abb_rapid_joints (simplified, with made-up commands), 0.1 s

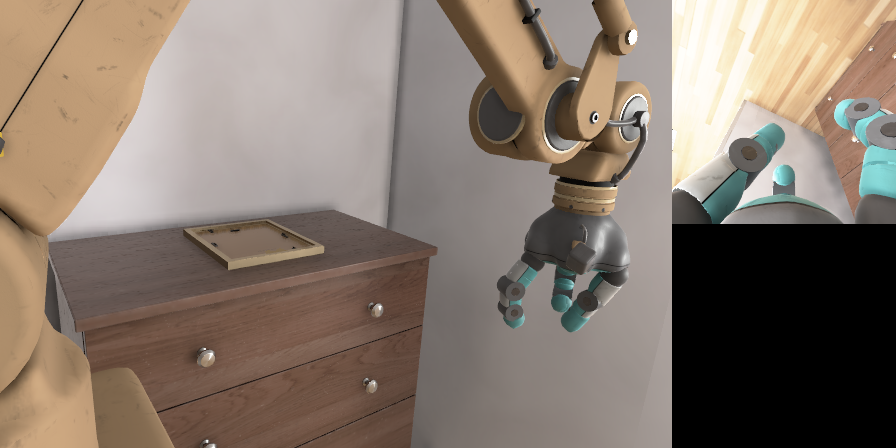R joints 6 32 130 0 90 -96, 579 -60 118, 0 0 -100, 0 100 0, 54, tips 0 -11 120, 49 28 120, -40 23 120. Torso joints 196. Camera 72 -307 340, 57 78 -25, 81 -58 5
MoveAbsJ [6.2,32.1,129.6,0.0,90.0,-96.2], v10, fine, tool0;
g_MoveTo 54.3;
Set_thumb [0.0,-10.8,119.8];
Set_index [48.7,28.1,119.8];
Set_middle [-39.5,22.8,119.5];
Set_torso [196.1];

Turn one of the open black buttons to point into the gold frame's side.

MoveAbsJ [6.2,31.5,128.9,0.0,90.0,-96.2], v200, fine, tool0;
g_MoveTo 54.4;
Set_thumb [0.0,-10.8,119.9];
Set_index [48.8,28.5,119.9];
Set_middle [-39.8,23.0,119.8];
Set_torso [171.7];
